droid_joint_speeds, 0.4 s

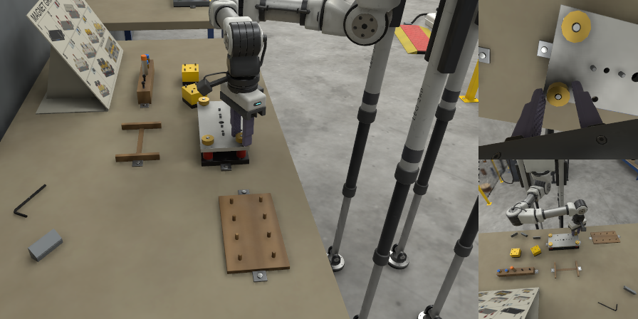R joints 28 89 -83 123 -87 96 -111, 579 221 68, 0 0 -100, 44 -90 0, 35. Torso joints 621. Base. Camera 688 1062 608, -10 -81 -58, -99 11 2

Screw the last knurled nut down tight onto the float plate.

[0.00, 0.00, 0.00, 0.00, 0.00, 0.00, 0.00, 1.00, 0.000, 0.000, 0.000, 0.000]
